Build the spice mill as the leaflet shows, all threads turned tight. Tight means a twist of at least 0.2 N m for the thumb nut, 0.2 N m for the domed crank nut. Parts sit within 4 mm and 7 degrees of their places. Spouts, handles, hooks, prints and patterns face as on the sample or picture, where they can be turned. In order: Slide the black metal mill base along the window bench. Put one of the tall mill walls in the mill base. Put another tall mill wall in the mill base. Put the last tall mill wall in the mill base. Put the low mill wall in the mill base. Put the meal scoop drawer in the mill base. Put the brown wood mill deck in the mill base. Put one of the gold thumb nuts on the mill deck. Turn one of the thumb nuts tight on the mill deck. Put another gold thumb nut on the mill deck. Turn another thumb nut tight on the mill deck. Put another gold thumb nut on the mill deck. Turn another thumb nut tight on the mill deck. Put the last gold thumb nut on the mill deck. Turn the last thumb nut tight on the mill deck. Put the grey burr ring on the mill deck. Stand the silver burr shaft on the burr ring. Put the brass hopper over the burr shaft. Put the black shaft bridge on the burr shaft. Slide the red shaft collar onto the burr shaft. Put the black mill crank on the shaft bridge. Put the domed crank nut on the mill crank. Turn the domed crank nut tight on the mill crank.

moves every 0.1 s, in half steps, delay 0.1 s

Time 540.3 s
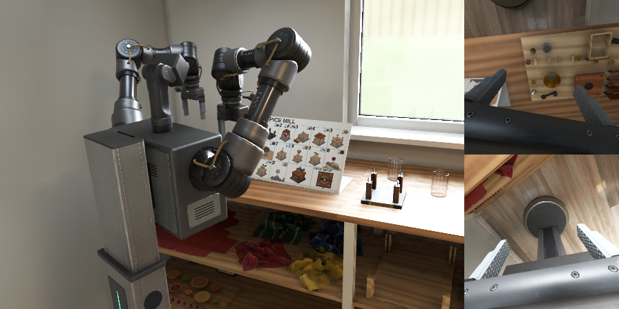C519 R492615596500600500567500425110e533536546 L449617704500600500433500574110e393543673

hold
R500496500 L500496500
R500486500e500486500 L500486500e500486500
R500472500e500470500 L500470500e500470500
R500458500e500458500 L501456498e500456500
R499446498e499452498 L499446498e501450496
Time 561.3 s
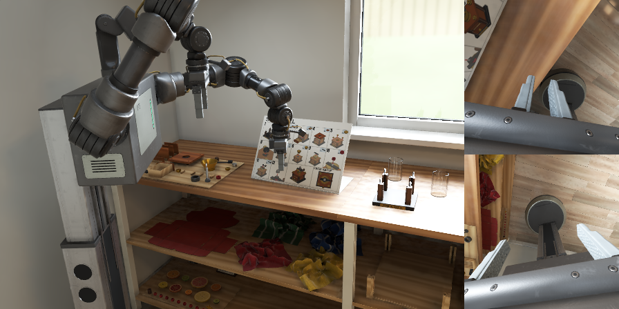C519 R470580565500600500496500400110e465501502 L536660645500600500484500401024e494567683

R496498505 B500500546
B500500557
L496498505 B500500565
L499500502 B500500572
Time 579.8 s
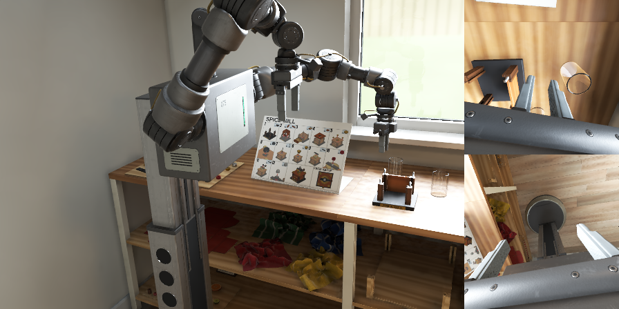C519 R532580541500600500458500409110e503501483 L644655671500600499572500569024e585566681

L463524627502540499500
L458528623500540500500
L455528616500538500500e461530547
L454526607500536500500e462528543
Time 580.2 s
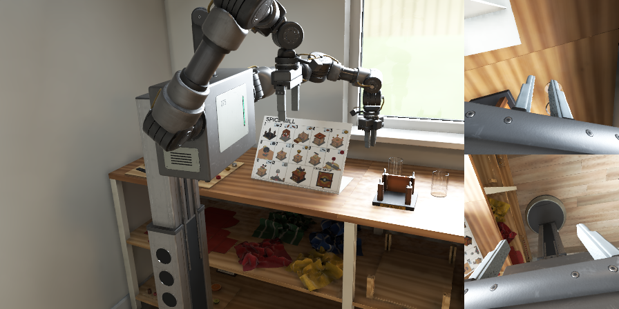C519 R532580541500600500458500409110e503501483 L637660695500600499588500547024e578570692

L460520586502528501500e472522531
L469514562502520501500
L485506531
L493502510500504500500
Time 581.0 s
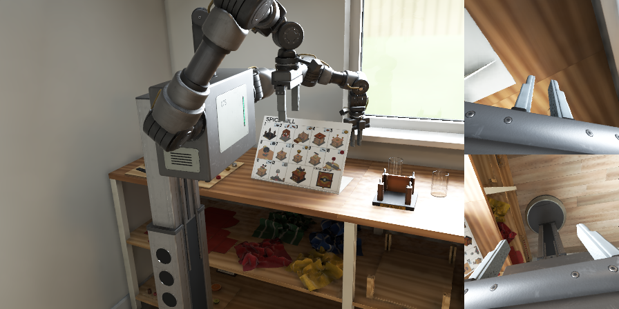C519 R532580540500600500458500409110e503501483 L629664711500600500595500531024e573574697

B491500509
B481500519
B471499529
L490496507 B462499538
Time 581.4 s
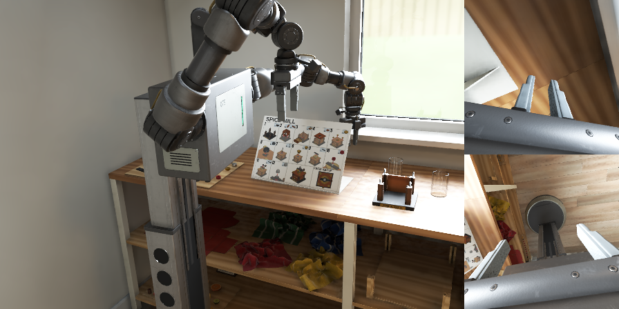C519 R530580544499600501461500408110e501501488 L620664719499600500594501534024e561574705

R490496507 L490496507 B454498546
B447498553
L496498501 B441497560
B437496564
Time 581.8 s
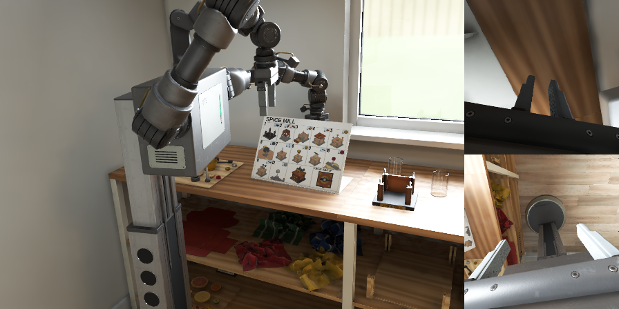C519 R514580563500600500475500403110e494501503 L578664749500600500588500548024e519574726

R496500499 B432496569
B431496569
B431496569
B432495570
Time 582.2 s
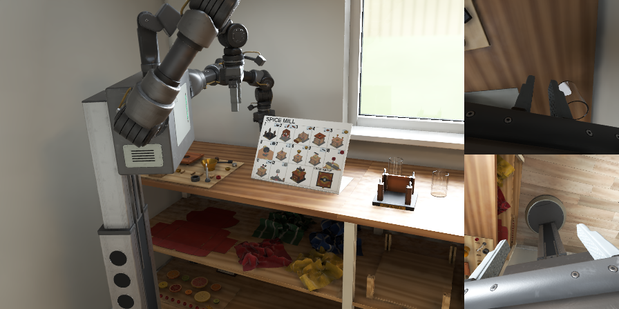C519 R485580586500600500498500400110e481501521 L503664782500600499574500567024e459574745

B435496566
B440496560
B444497555
B452497549
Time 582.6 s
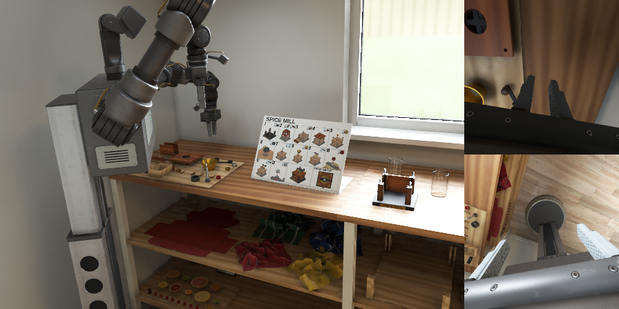C519 R461580598500600500515500401110e467501535 L446664794500600500562500578024e402574750

B459498540
L507500498 B468498531
B478499521
R509502496 L509500498 B488499512
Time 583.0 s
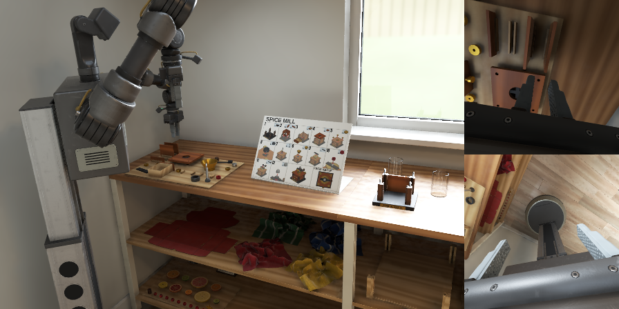C519 R442579603500600500526500404110e458501541 L406664796501600500553500585024e372574748

L511500499
hold
hold
hold
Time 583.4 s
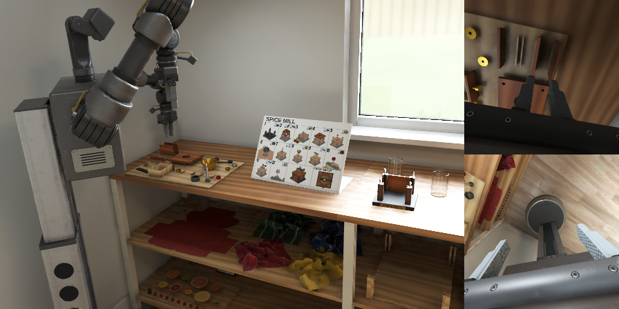C519 R442580603500600500527500404110e457501540 L404664796500600500552500585024e371574748

hold
R496498499
hold
hold
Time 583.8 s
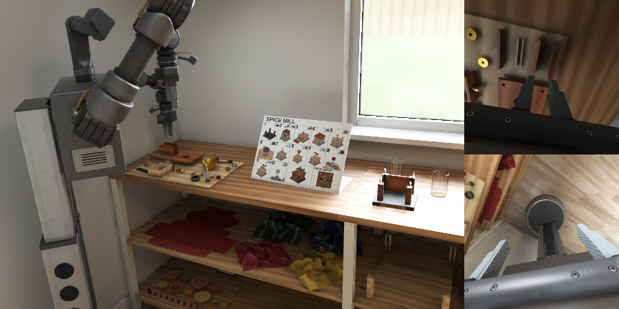C519 R441580603500600500527500404110e457501541 L403664796500600500552500586024e370574748

hold
hold
hold
L484498497500498500500
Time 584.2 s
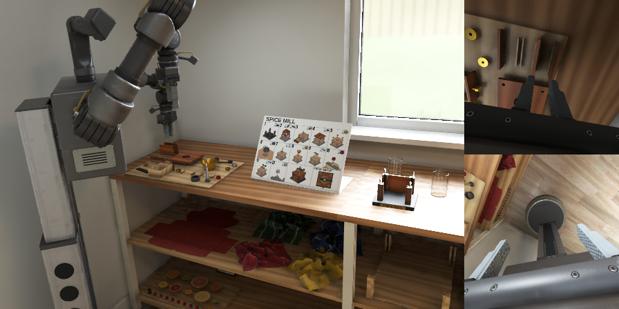C519 R442580603500600500527500404110e457501541 L403664796500600500552500586024e370574748

L471498493500496500500
L465498492500496500500
L471498493500496500500
L483498495
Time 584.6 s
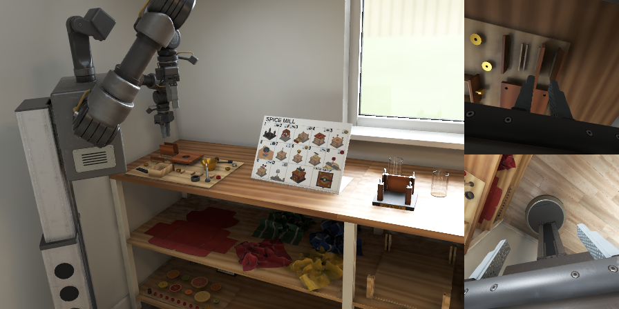C519 R442580603500600500527500404110e457501541 L398664795500600500550500587024e363574748

hold
hold
hold
hold
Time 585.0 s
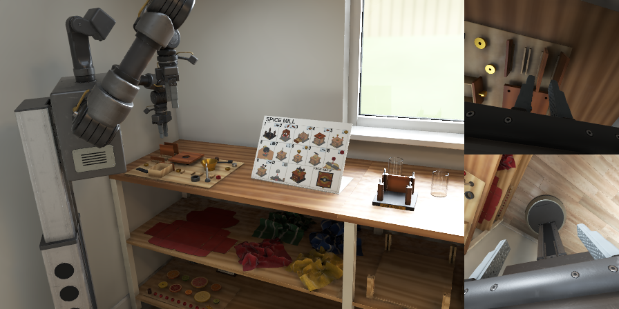C519 R442580603500600500527500404110e457501541 L397663794500600500549500587024e362574748

L502522499
L507548496
L509564496
L507562498
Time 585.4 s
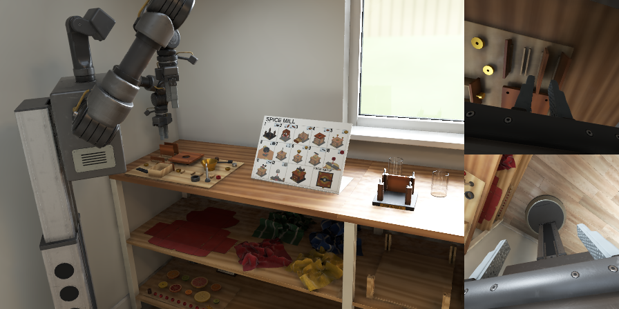C519 R441580603500600500527500404110e457501541 L397669794500600500549500587024e365577748

L502552499
L500538500
L501520498
hold
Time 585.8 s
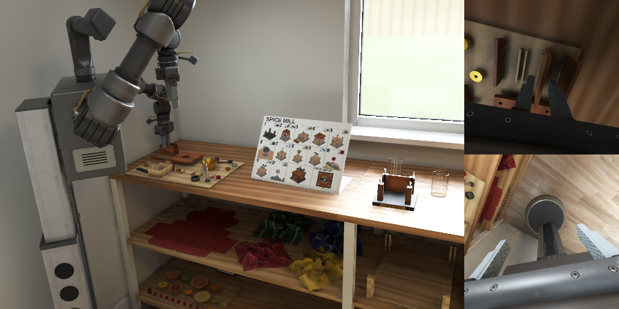C519 R442580603500600500527500404110e457501541 L398679794500600500549501587024e368580748

hold
hold
L500500500500502500476
hold
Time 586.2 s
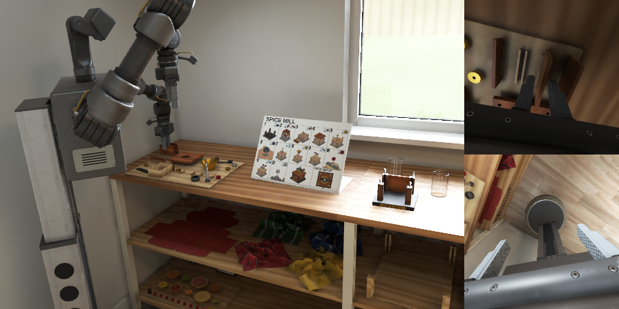C519 R442580603500600500527500404110e457501541 L398679794500600500549500587024e368580748

L498500499500500500500
hold
hold
L500498500
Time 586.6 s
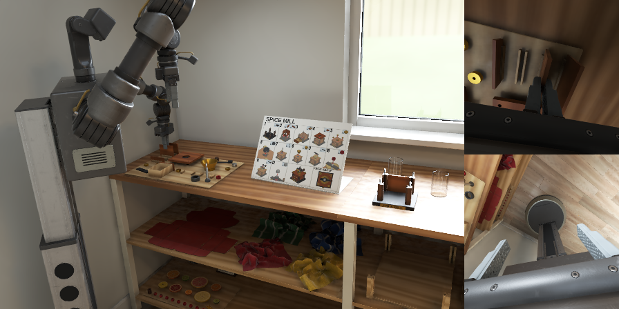C519 R442580603500600500527500404110e457501541 L398679794500600500549500587005e368580748

hold
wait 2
L501470498
L508442494500502500500
L534426477501506498500
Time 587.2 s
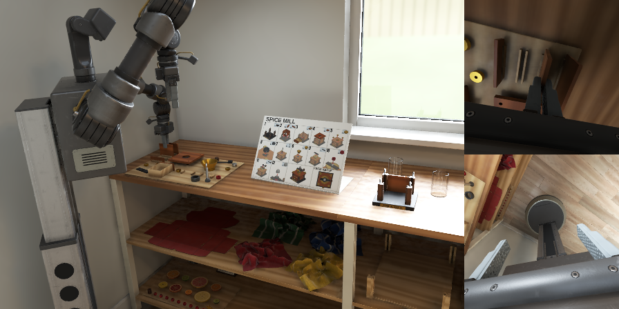C519 R442580603500600500527500404110e457501541 L399672793500600500550500587005e366578748

L562434452500512500500
L584446433500518500500
L596458422499522502500
L596466414499522502500
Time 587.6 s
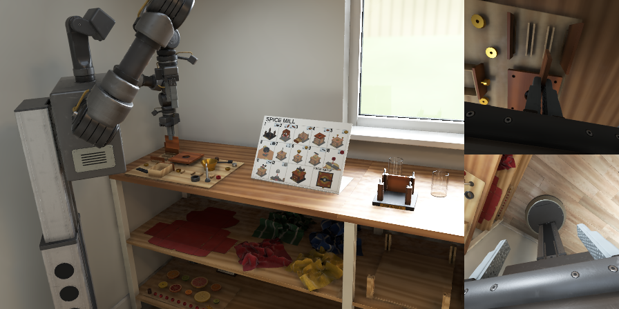C519 R442580603500600500527500404110e457501541 L413663782500600500559500581005e367573748

L591468410500522500500
L584466406498522499500
L579464400498522499500
L574464397498524499500e550468492
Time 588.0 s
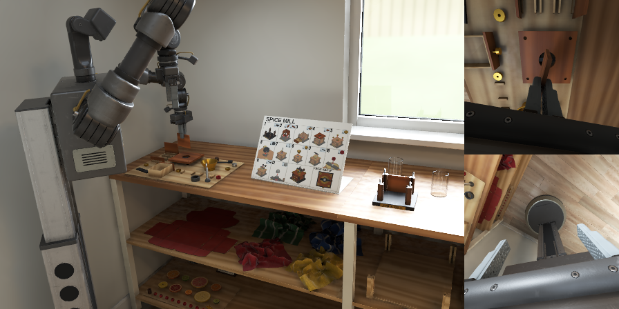C519 R442580603500600500527500404110e457501541 L429657764500600500570500571005e374570747

L571464392498524499500e551462490
L566464390498524499500e556464487
L559464386500524500500e555460485
L551462384500524500500e558460481
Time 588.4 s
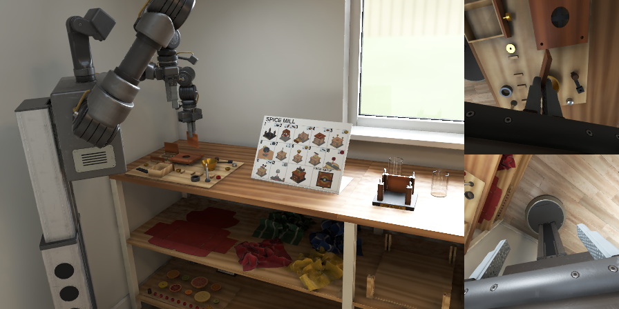C519 R442580603500600500527500404110e457501541 L442650742500600500581500559005e384563745

L543462383500524500500e556460479
L537462382498526499500e557456475
L528464389498524499500e554454472
L520470410498520499500
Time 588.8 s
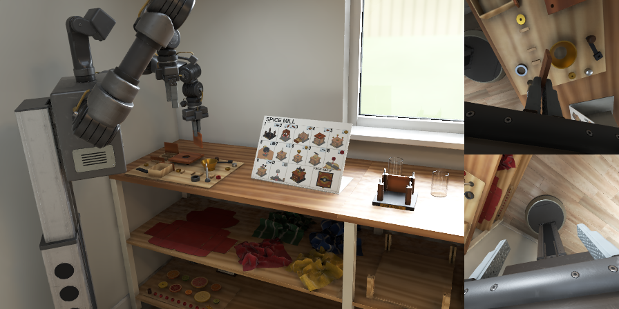C519 R442580603500600500527500404110e457501541 L450642717501600501590499543005e395554740

L510480436499514502500
L504490466
L502496486
L501500498498500499500
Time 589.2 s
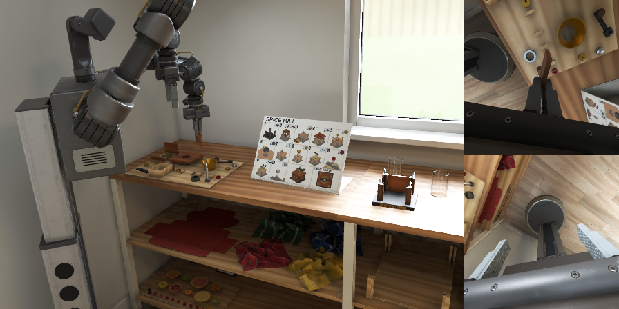C519 R442580603500600500527500404110e457501541 L451640711500600500592500539005e400552737

hold
hold
B503500498
B510500490
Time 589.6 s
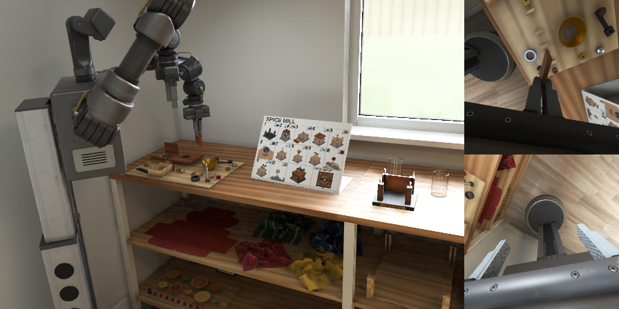C519 R442580603500600500527500404110e457501540 L451640710500600500592500538005e401552738

L502500501 B520500481
B532500475
B542500471
L511504499 B550499461
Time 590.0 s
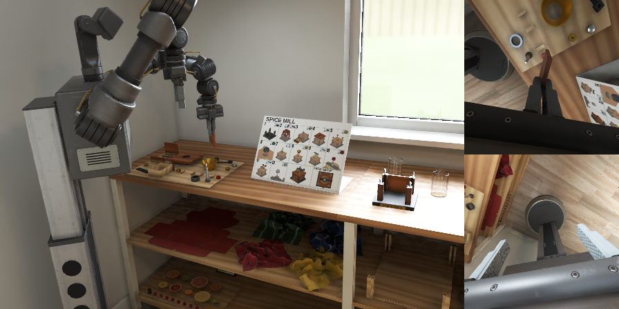C519 R455579598500600500517500402110e465501534 L475639704501600500596500529005e428552736

R506502500 B556499452
B563498445
B566498441
L504498495 B568498436
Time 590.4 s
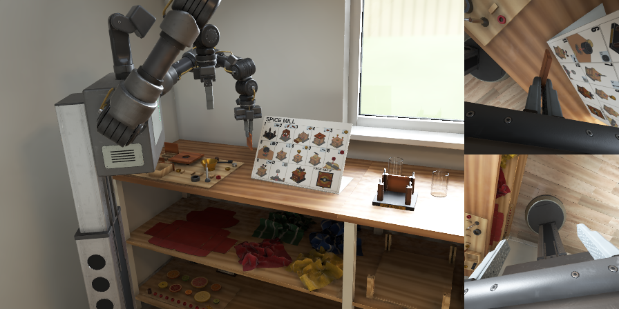C519 R481579587500600500500500400110e480501522 L520640688500600499599500512005e479552727

B566498437
B565498436
B561498439
B555498443
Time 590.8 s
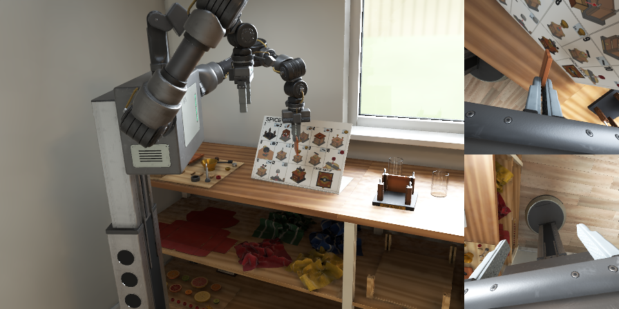C519 R508580570499600500482500402110e494501507 L565640662500600500600500493005e530552708

B549499448
B540499458
L495498503 B531500468
B520500478
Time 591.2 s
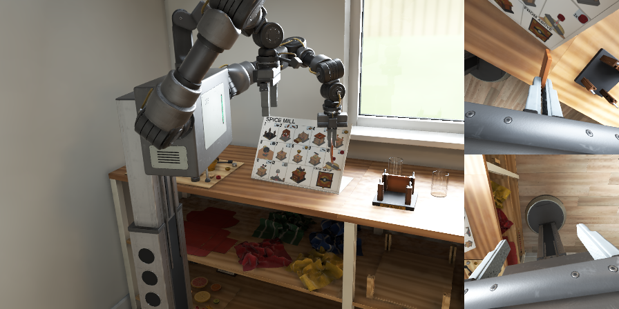C519 R523580555499600500469500405110e500501495 L591640639499600500598501481005e562552690

B510501489
R492496506 L492496506
hold
hold
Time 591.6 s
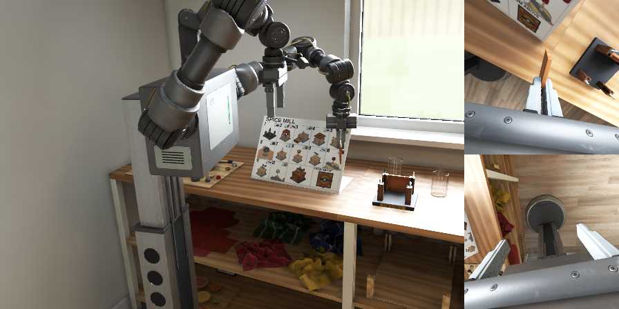C519 R524579554500600500468500405110e501501493 L593640637500600500598500479005e566552688

hold
hold
R502502499
hold
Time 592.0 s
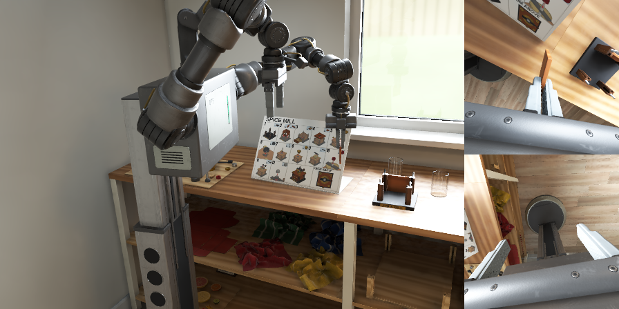C519 R524580553500600500467500405110e501501493 L593640636500600500598500479005e566552688

hold
hold
hold
L526506495500504500500 B500500500
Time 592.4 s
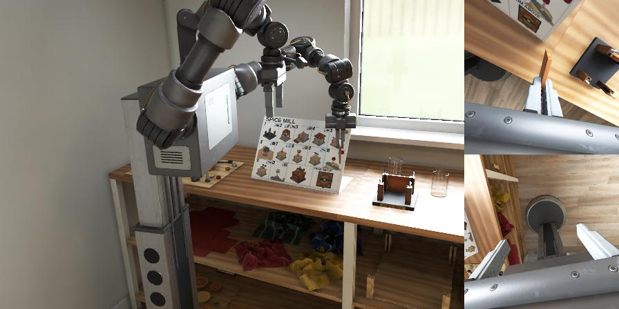C519 R524580554500600500467500405110e501501493 L593640637500600500598500479005e566552688

L552512492502510501500
L583520489502516501500
L601524484500520500500
L612526481499522498500
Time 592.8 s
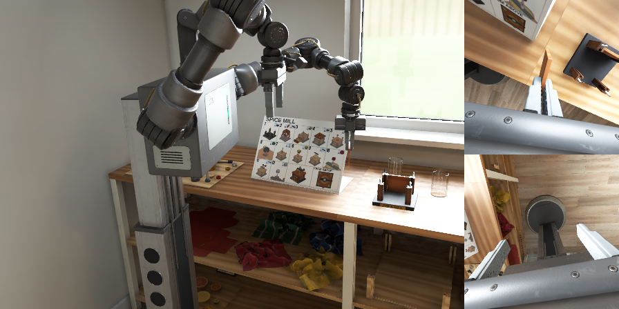C519 R524580554500600500467500405110e501501493 L607643634499600500595501470005e572554679

L612526481501522498500e540516412
L608526482501520498500e539518403
L599524481501518498500e533520403
L576524483499514498500
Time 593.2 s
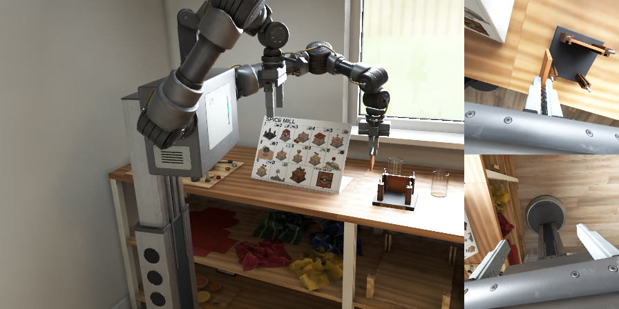C519 R524580554500600500467500405110e501501493 L628648631499600500590501457005e579557661

L551524488501510498500
L526516495501506498500
hold
hold
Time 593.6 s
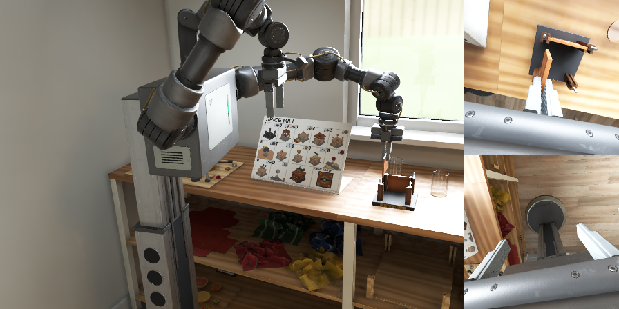C519 R524580553500600500467500405110e501501493 L635652629500600500588500453005e581561653

hold
hold
L500504508
L497508516
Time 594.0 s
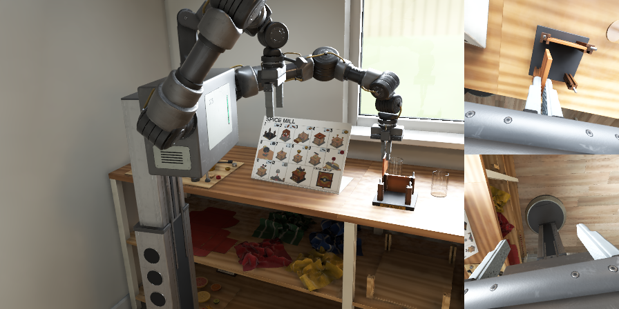C519 R524580553500600500467500405110e501501493 L635652629500600500588500453005e581561653

L497512518
L498512514
L498520508
L499528502
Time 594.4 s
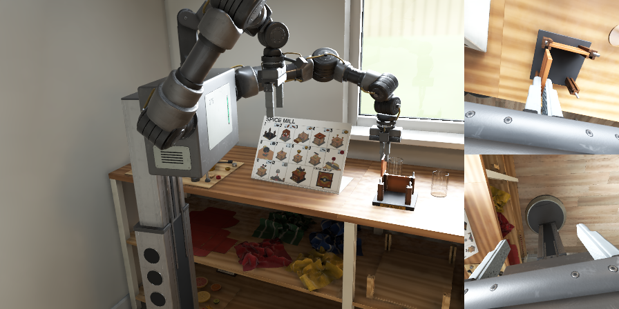C519 R524580554500600500467500405110e501501493 L634655632500600500588500453005e581563655

L501528498
L501522498e502524499
L500512500e501518502
hold
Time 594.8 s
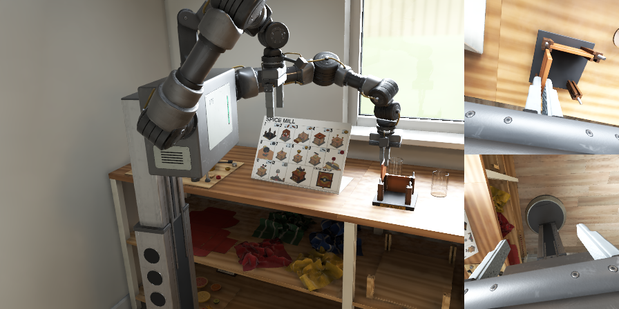C519 R524580553500600500467500405110e501501493 L634659632500600500588500453005e581567655

hold
hold
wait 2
L501502498
L500504500
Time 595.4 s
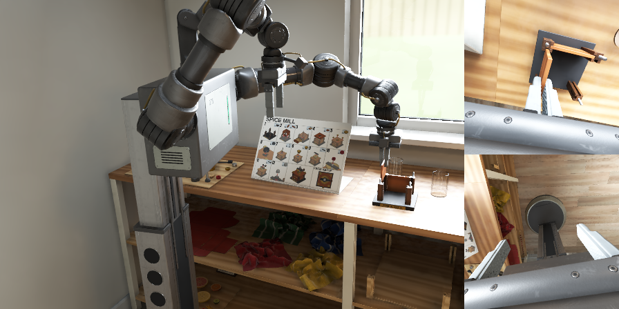C519 R524580553500600500467500405110e501501493 L634659632500600500588500453005e581567655

L500506500
L500506500
L500508500
hold
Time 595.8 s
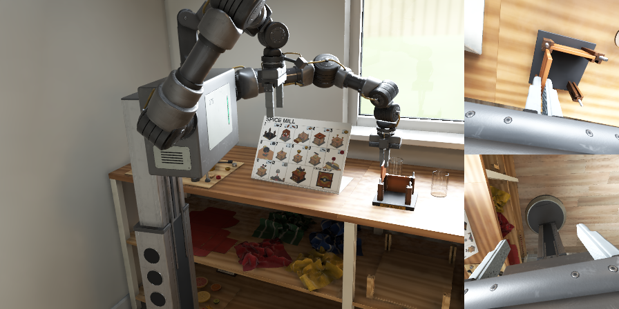C519 R524580554500600500467500405110e501501493 L634661632500600500588500453005e582568655

L498504499
hold
hold
hold
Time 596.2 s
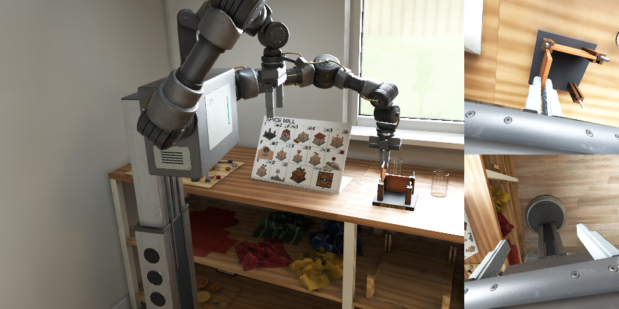C519 R524580554500600500467500405110e501501493 L634661632500600500588500453005e582568655

L500516500
L500534500
L500546500
L500546500
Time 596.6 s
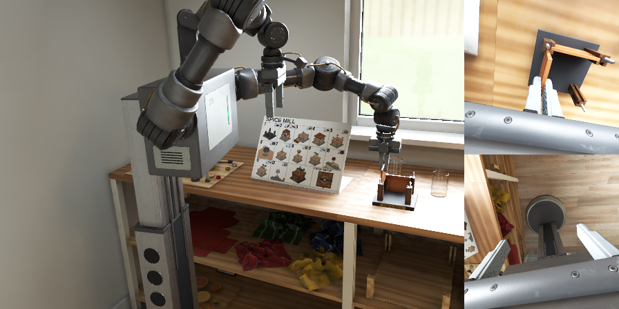C519 R524580554500600500467500405110e501501493 L634668632500600500588500453005e582572654

L500546500
L498544499
L498538499
L498530499
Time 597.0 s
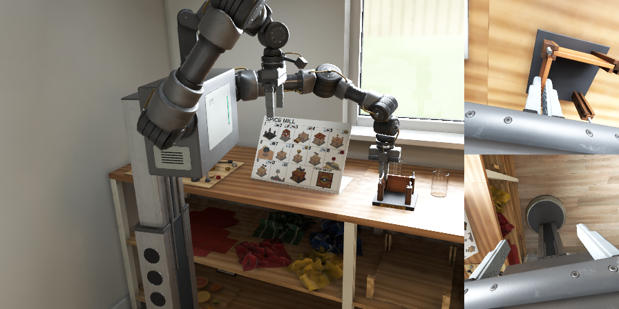C519 R524580554500600500467500405110e501501493 L634675632500600500588500453005e582578653

L500516500
hold
hold
hold
L500500500500500500519
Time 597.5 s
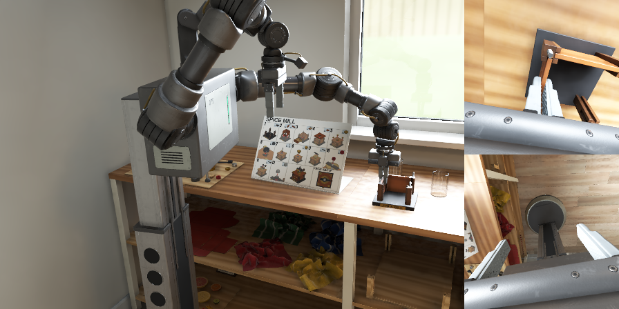C519 R524580554500600500467500405110e501501493 L634677632500600500588500453005e582580652

hold
hold
hold
hold
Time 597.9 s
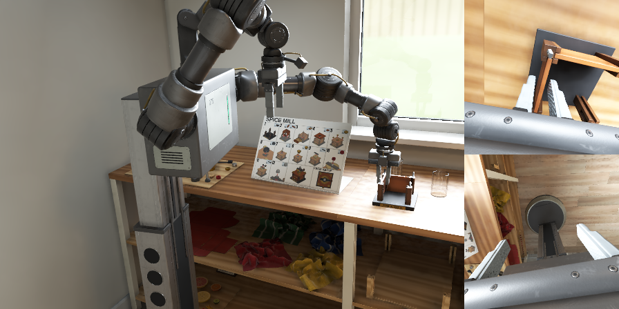C519 R524580554500600500467500405110e501501493 L634678632500600500588500453024e582580652

hold
hold
hold
L498466501500498500500
L491432502
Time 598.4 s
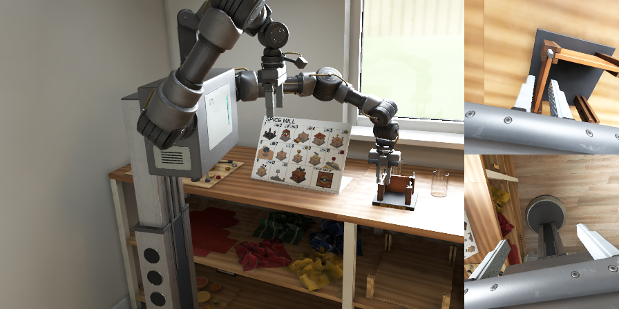C519 R524580554500600500467500405110e501501493 L634676632500600500588500453024e582579652

L465402506500492500500
L435394510500486500500
L416392515500482500500e465418598
L414400514499480502500
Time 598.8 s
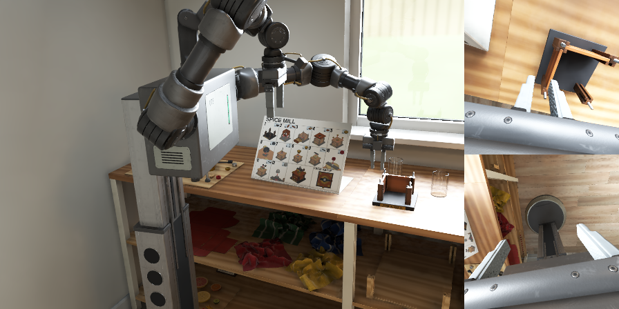C519 R524580553500600500467500405110e501501493 L624656634501600500592499460024e578564668

L428420512499484502500
L448442506499488502500
L472468502
hold
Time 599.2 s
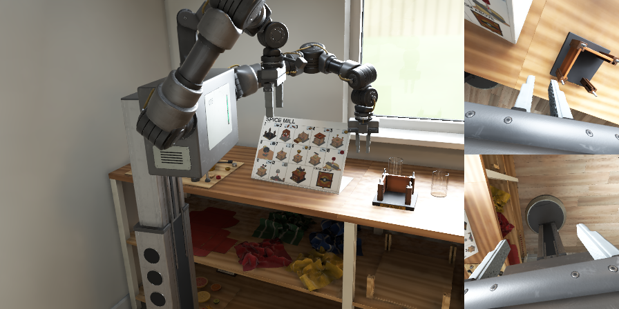C519 R524580554500600500467500405110e501501493 L614644636501600500595499468024e573557678

L498500501
hold
hold
hold
hold
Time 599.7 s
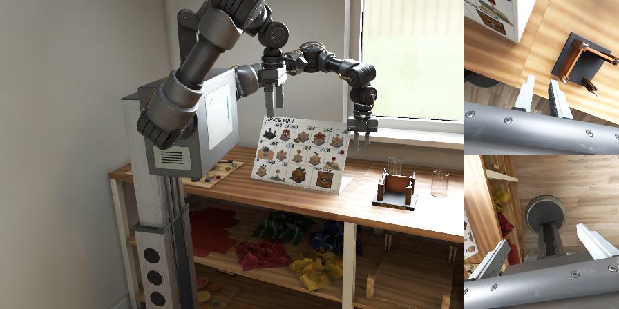C519 R524580554500600500467500405110e501501493 L613644636500600500595500468024e573557678

B495500504
B486500511
B476500519
B466499527
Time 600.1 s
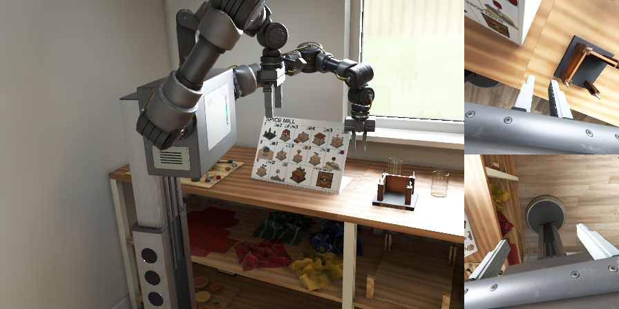C519 R521580556499600500470500405110e498501496 L608644641499600500596501471024e566557682

R488496507 L490494507 B457499534
L492496506 B450498539
B444498543
B438497547
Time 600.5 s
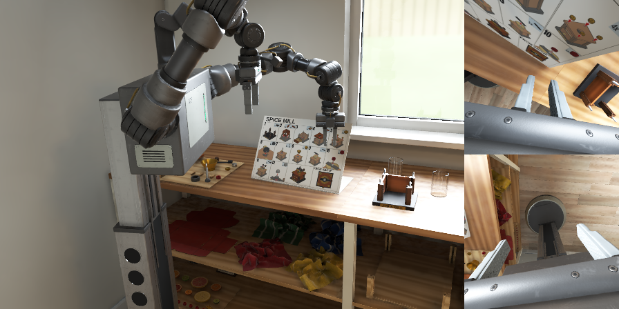C519 R503580571500600500481500402110e488501508 L579644665500600500598500482024e534557701

B434497549
B431497552
B430497552
B431497552
